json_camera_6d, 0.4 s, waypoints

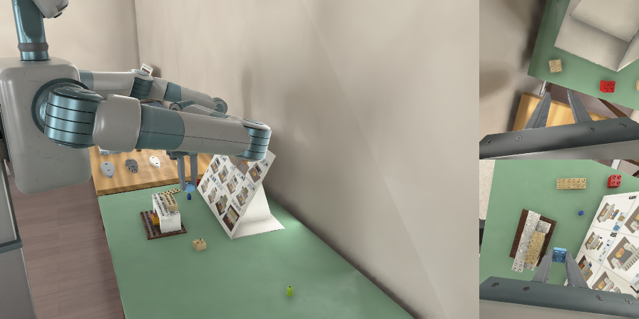R -177 88 1401, 0 94 35, 84 -19 51, 30. L -89 22 1787, 1 94 33, -64 26 -72, 43. Base. Camera 675, 0 -94 -34
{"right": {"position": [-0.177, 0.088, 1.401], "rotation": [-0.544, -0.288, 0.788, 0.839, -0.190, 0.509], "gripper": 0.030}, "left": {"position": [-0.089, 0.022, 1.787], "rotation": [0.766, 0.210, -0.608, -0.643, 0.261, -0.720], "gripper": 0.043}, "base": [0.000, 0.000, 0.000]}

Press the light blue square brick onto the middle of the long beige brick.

{"right": {"position": [-0.236, 0.091, 1.359], "rotation": [-0.361, -0.316, 0.877, 0.932, -0.129, 0.338], "gripper": 0.021}, "left": {"position": [-0.089, 0.022, 1.787], "rotation": [0.766, 0.211, -0.607, -0.643, 0.262, -0.720], "gripper": 0.043}, "base": [0.000, 0.000, 0.000]}
